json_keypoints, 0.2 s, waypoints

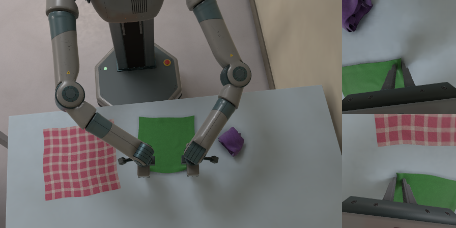R 712 -6 815, 1 0 -100, -99 11 -1, 21. L 729 190 815, 0 0 -100, 99 -11 0, 21. Base. Camera 1048 14 2430, -33 7 -94, 12 99 3
{"right": {"points": [711.1, -5.9, 935.5, 732.0, -8.0, 815.6, 691.4, -3.5, 815.4]}, "left": {"points": [729.0, 189.9, 935.3, 749.1, 187.5, 815.3, 708.7, 191.9, 815.3]}, "base": [0.0, 0.0, 0.000]}

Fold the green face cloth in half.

{"right": {"points": [703.6, -4.3, 931.5, 719.1, -6.5, 811.5, 688.5, -3.1, 811.5]}, "left": {"points": [720.3, 191.2, 931.3, 736.2, 189.1, 811.4, 705.7, 192.3, 811.2]}}
